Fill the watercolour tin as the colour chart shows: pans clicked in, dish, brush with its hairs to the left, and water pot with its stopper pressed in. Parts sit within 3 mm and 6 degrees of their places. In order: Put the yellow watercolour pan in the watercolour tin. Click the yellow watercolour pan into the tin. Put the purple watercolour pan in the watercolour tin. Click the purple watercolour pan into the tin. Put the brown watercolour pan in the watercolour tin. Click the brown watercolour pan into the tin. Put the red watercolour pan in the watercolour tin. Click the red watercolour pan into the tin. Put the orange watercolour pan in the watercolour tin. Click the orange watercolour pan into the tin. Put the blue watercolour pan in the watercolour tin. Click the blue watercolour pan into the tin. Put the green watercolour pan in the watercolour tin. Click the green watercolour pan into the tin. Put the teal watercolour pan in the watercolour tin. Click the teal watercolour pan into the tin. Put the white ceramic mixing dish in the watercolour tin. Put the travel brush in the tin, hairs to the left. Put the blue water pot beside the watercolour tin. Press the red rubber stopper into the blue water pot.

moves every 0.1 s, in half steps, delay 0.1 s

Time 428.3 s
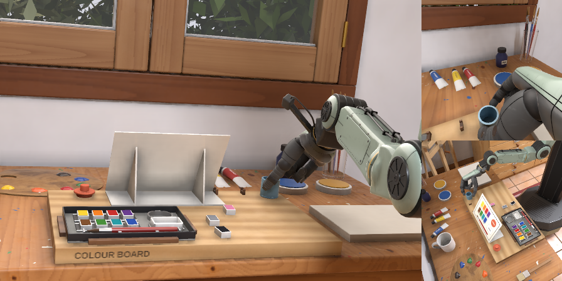C512 R542584571446581520535500594021t520528649i520585650m508553590r486548580e578548444

Rt500507499i500494499m500500497r500500498
Rt501512497i502488497m500499496r500500496
Rt501515496i502486496
Rt501516496i502484496m500500496r500500496
R498496497m500500496r500500497
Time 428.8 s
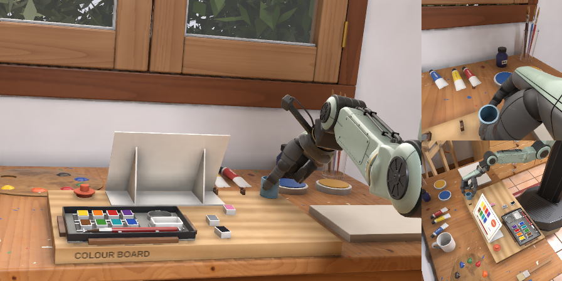C512 R542584571446581520535500594018t520530648i520583650m508552586r486549576e578548444

R495474491i502485497m500500496r500500497
R489448488m500500496r500501497
R478424478
R468406468499498498500m500500496r500501497
R463396464498498497500
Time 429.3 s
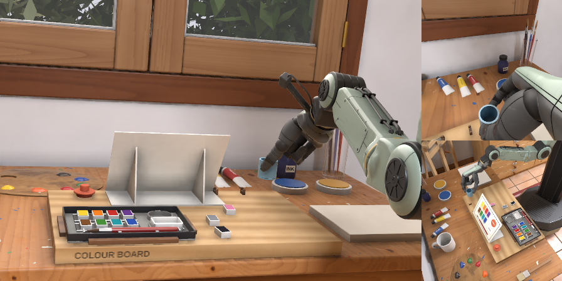C512 R538571567446581521536500593018t519530648i520583650m508552580r486550572e577549443

R459392461498498497500m500501497r500501497
R453400453498498497500
R442414443498496497500
R428436431497496495500t502515497m500501499r500501499
R419458422
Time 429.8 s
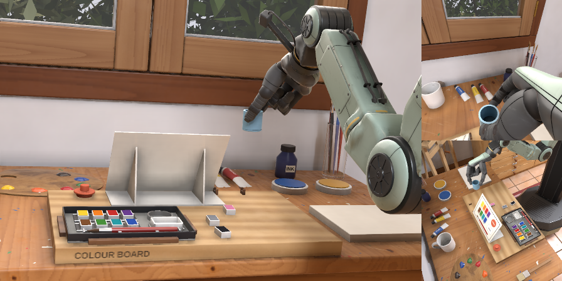C512 R525545554448583519535499594019t519530648i520583650m508553576r486551568e571548445

R413482416498496497500
R412504414497496495500
R417528419
R422552425496498498500
R434576437498496497500
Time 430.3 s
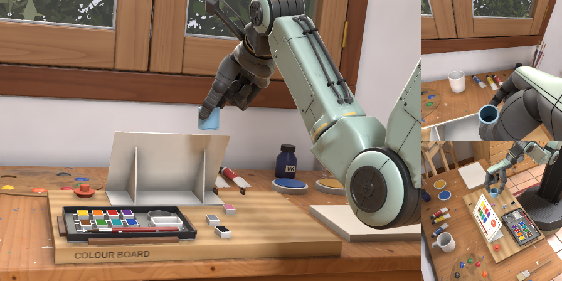C512 R503545532452586517533500594019t520530649i520583650m508554576r486551568e563550436

R447592447498496497500
R456600456
R463596464499498498500
R470584469
R476568474499500498500
